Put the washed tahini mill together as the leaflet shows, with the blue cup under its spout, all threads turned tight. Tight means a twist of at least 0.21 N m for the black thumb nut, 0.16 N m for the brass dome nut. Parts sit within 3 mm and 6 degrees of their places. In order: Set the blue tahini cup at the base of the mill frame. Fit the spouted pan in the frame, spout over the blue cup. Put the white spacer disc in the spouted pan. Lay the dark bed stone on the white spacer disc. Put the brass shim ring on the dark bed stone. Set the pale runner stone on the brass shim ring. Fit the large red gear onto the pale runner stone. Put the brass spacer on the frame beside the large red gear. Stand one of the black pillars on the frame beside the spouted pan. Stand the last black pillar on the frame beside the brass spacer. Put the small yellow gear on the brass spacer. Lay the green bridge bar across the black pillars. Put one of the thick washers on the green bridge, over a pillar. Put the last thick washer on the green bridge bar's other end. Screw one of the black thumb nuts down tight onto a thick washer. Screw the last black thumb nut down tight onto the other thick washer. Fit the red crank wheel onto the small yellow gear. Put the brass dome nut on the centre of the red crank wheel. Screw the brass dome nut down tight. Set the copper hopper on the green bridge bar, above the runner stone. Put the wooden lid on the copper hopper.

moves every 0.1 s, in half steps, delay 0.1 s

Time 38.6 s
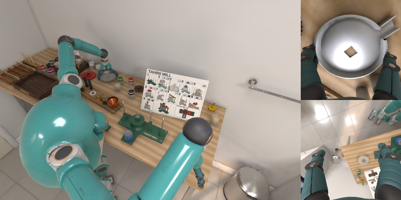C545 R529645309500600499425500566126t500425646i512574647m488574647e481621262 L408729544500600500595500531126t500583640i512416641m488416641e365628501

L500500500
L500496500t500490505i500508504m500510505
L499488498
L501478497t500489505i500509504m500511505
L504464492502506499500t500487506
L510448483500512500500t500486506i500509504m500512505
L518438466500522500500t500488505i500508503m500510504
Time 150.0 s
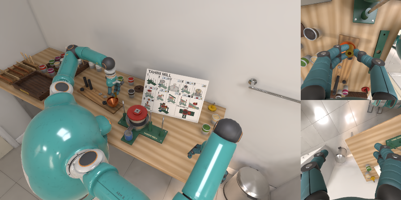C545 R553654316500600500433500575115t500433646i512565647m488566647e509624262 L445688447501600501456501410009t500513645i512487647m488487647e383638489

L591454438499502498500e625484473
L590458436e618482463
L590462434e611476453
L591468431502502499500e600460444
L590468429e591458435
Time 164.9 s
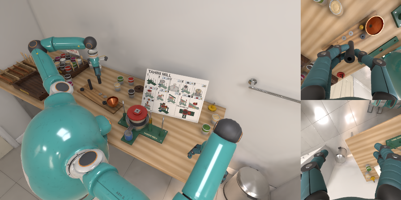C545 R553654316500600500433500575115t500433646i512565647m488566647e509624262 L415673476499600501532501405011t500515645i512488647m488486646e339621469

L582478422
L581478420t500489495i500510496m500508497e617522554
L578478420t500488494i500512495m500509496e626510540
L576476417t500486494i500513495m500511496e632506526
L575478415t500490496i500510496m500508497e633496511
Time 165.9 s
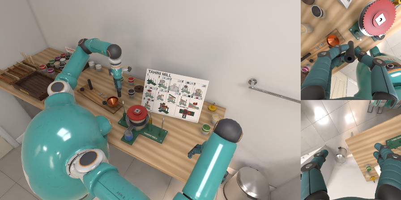C545 R554655316500600500433500575115t500433646i512565647m488566647e509624262 L456662432498600501531501405011t500515645i512488647m488486646e403624483

L523502467
L513502487
Lm500507498
L500500500
hold
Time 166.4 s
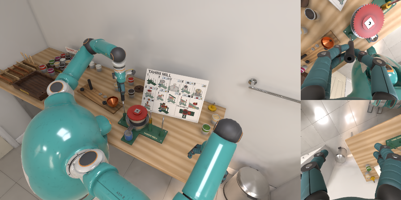C545 R553654316500600500433500575115t500433646i512565647m488566647e509624262 L460662426498600500531501405011t500514645i512488647m488486646e412621479

hold
hold
L498502501
L497504499502500499500
L497508499503500498500
L499510498506500498500
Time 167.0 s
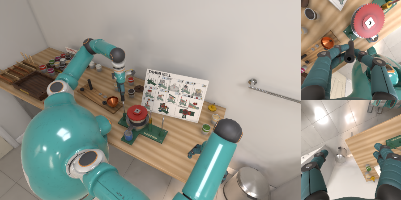C545 R553654316500600500433500575115t500433646i512565647m488566647e509624262 L460663426499600501531501405011t500514645i512488647m488486646e412622479

L499510498
L499508498
L500506500
L500508500
L500516500
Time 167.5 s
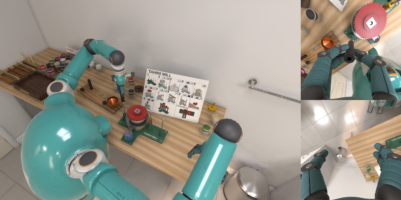C545 R553654316500600500433500575115t500433646i512565647m488566647e509624262 L460665426500600503531503405011t500514645i512488647m488486646e413622479

L500524500
L500530500
L498536501
L500540500
L500540500
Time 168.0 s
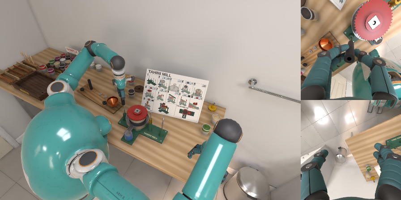C545 R553654316500600500433500575115t500433646i512565647m488566647e509624262 L460673426499600503531503405011t500514645i512488647m488486646e413625480

L500540500
L500540500
L500540500
L500538500e501516504
L500540500e501516504
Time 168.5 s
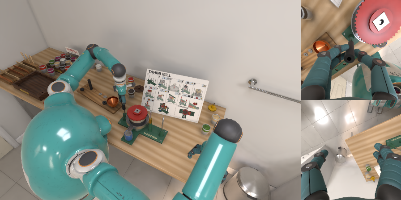C545 R553654316500600500433500575115t500433646i512565647m488566647e509624262 L460684426499600503531503405011t500514645i512488647m488486646e413631482

L500540500e501516504
L500538500
L499534498
L499526498
L500518500
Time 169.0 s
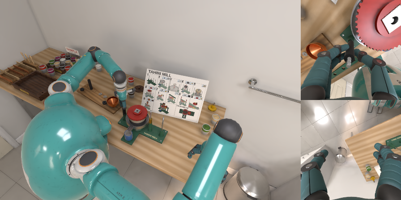C545 R553654316500600500433500575115t500433646i512565647m488566647e509624262 L459694425499600503531503405011t500514645i512488647m488486646e414636483

L500510500
L500506500
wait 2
Lt500489496i500511496m500509497
Lt500490496i500510496m500507497
Lt500489496i500511496m500509497
Lt500487494i500512495m500510496
Lt500490496i500509496m500507497
hold
Lt500493497i500507497m500505498
Lt500497499i500503499m500502499
Lt500501500i500499500m500499500
Lt500502500i500498500m500498500
Lt500503500i500497500m500497500
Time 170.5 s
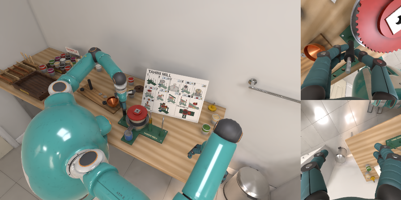C545 R553654316500600500433500575115t500433646i512565647m488566647e509624262 L459696425499600503531503405014t500516645i512486647m488485646e414638483

Lt500504500i500496500m500496500
Lt500506500i500492500m500494500
Lt500504500i500494500m500496500
Li500496500
Li500499500
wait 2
L500492500t500504501i500496500m500496501
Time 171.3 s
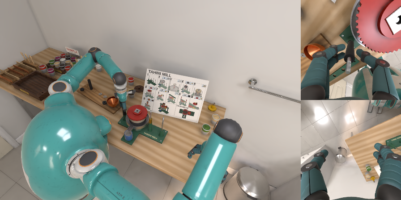C545 R553654316500600500433500575115t500433646i512565647m488566647e509624262 L459696426499600503531503405026t500522645i512479647m488479646e414638483

L500480500
L500460500t500504500
L498442501m500498500
L496430505
L491428511
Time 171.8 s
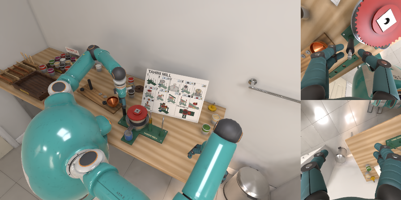C545 R553654316500600500433500575115t500433646i512565647m488566647e509624262 L459686426500600503531503405034t500526645i512475647m488475647e413634483

L475446531
L460468554
L442494578e390498524
L431512593e364502520
L422520599500500500500e350504508
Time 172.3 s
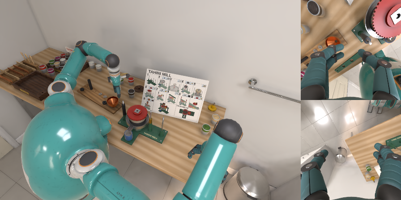C545 R553654316500600500433500575115t500433646i512565647m488566647e509624262 L449677440500600503531503405035t500526645i512475647m488475647e397628486

L420524599e349500492
L417522595500498500500
L413522593
R500498500 L409520591500500500500
L408522589
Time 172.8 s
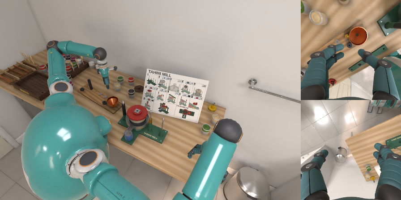C545 R553654316500600500433500575115t500433646i512565647m488566647e509624262 L426683466500600502532501405035t500526645i512475647m488475647e356627481

L407522588
L405520584500500500500
L401520582e438482438
L400520578499500503500
L408520570
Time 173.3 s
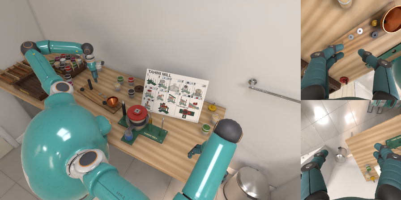C545 R553654316500600500433500575115t500433646i512565647m488566647e509624262 L400689488501600500532500405035t500526645i512475647m488475647e332620463

L418518561500500500500
L438512544
L460508527
L482504512501500502500
hold
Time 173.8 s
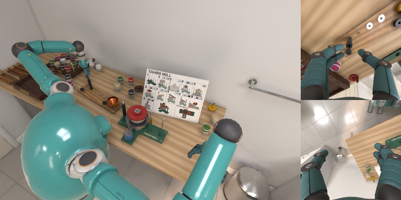C545 R553654316500600500433500575115t500433646i512565647m488566647e509624262 L383693501501600500532500405035t500526645i512475647m488475647e326618455

hold
hold
hold
L500508500
L500520500
L500534500
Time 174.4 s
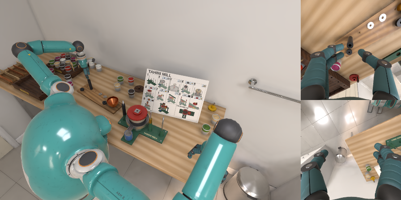C545 R553654316500600500433500575115t500433646i512565647m488566647e509624262 L383693501500600500532500405035t500526645i512475647m488475647e326618455

L500546500
L500550500
L500548500e507510514
L501540502
L503532501
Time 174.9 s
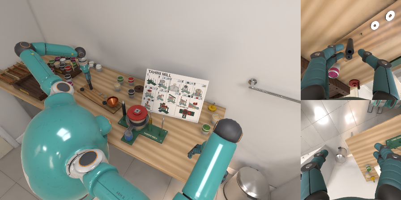C545 R553654316500600500433500575115t500433646i512565647m488566647e509624262 L383705501500600500533500405035t500526645i512475647m488475647e328619458

L500522500
L499512498
L500504500
hold
hold
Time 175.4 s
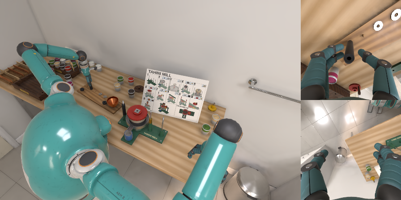C545 R553654316500600500433500575115t500433646i512565647m488566647e509624262 L383710501500600500533500405035t500526645i512475647m488475647e329620459

Lt500495500i500506500m500505500
hold
Lm500506500
Lt500495500i500506500m500506500
Lt500495500i500506500m500506500
Li500506500m500506500
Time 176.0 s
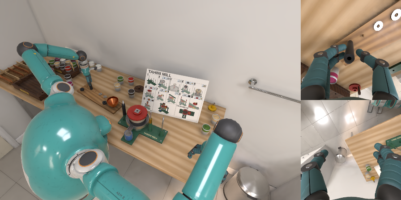C545 R553654316500600500433500575115t500433646i512565647m488566647e509624262 L383710501500600500533500405021t500520645i512482647m488482647e329620459

Lt500495500i500506500m500506500
Lt500495500i500506500m500506500
Lt500497499i500503499m500503499
Lt500492496i500507496m500507496
Lt500486493i500511494m500511494
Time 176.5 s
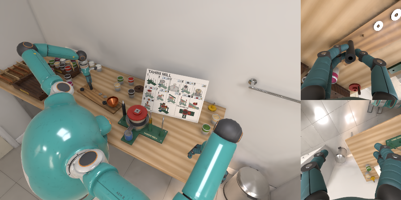C545 R553654316500600500433500575115t500433646i512565647m488566647e509624262 L383710501500600500533500405014t500517646i512487647m488486647e329620459

Lt500484493i500512495m500511495
hold
hold
L500496500i500512495
L500492500
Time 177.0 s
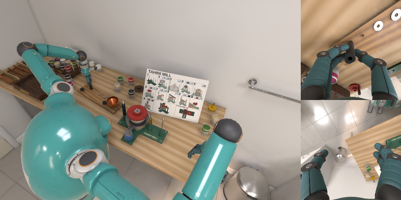C545 R553654316500600500433500575115t500433646i512565647m488566647e509624262 L383710501500600500533500405011t500515645i512487646m488488646e329620459

L502484499
L507476495
L519468485
L534464472
L556464457
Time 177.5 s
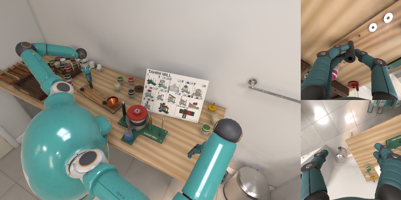C545 R553654316500600500433500575115t500433646i512565647m488566647e509624262 L386704499500600500533500405011t500515645i512487646m488488646e329619458

L574464445
L583466436
L586468434
L587468433
L587466433497500499500
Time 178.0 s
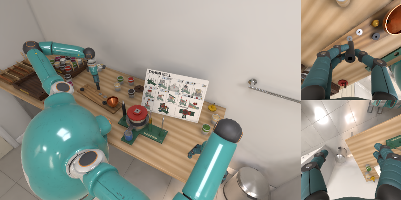C545 R553654316500600500433500575115t500433646i512565647m488566647e509624262 L407694483500600501532501405011t500515645i512487646m488488646e334620465

L587466433
L587468433
L587468433e597526557
L587466433e610516548
L587466433
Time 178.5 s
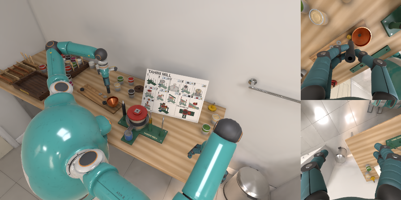C545 R553655316500600500433500575115t500433646i512565647m488566647e509624262 L430685465500600500532500405011t500515645i512487646m488488646e355628481

L586466431
L586468431
L587466433
L587466433
L586466431497502499500e620486477
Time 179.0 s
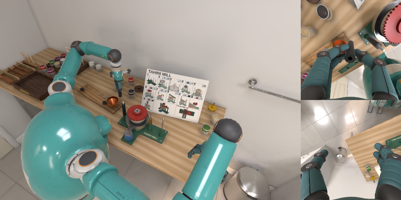C545 R553654316500600500433500575115t500433646i512565647m488566647e509624262 L454676447499600500532500405011t500515645i512487646m488488646e389629487

L586466431e612476465
L586468434
L587466433
L586468431500500500500
L585466433
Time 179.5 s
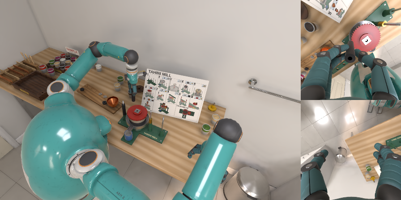C545 R553654316500600500433500575115t500433646i512565647m488566647e509624262 L478667428499600499531500405011t500515645i512487646m488488646e420625477

L586468434
L586470434e568462419
L585474433e561460412
L585484433499502498500e562480409
L586500434
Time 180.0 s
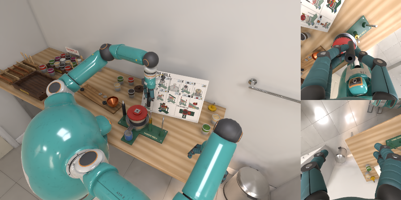C545 R553654316500600500433500575115t500433646i512565647m488566647e509624262 L502659410498600500531500405011t500515645i512487646m488488646e442617456

L580512440
L569520448
L550518463
L531512479
L515506490
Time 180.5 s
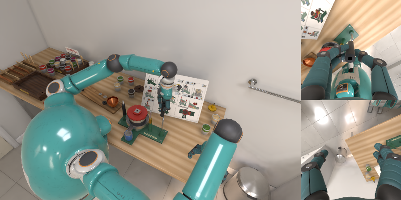C545 R554655316500600500433500575115t500433646i512565647m488566647e509624262 L520662396498600499531500405011t500515645i512487646m488488646e456619432

hold
hold
hold
hold
L500502500502500499500
L500504500503500498500
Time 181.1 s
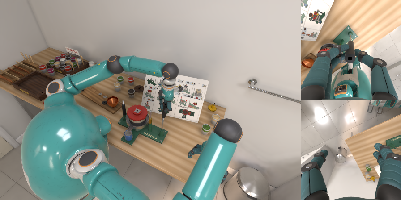C545 R553654316500600500433500575115t500433646i512565647m488566647e509624262 L521663395499600499531500405011t500515645i512487646m488488646e457620430

L500506500502500496500
L498508501502500496500
L498508501
L500506500
L500508500
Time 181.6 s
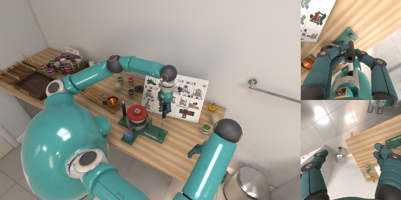C545 R553654316500600500433500575115t500433646i512565647m488566647e509624262 L521665395502600501530501405011t500515645i512487646m488488646e456620432

L500510500
L500518500
L500528500
L500534500
L500538500i500513495m500509497
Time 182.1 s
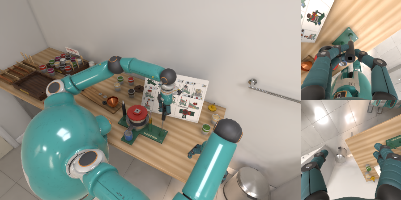C545 R553654316500600500433500575115t500433646i512565647m488566647e509624262 L521670395502600502531501405011t500515645i512487646m488488646e457622433

L500538500
L500538500
L500538500
L500538500
L500540500
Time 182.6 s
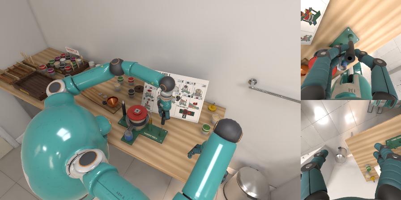C545 R553654316500600500433500575115t500433646i512565647m488566647e509624262 L520681395502600501530501405011t500515645i512487646m488487646e457627436

L502538499
L500538500
L500538500
L500538500
L500534500
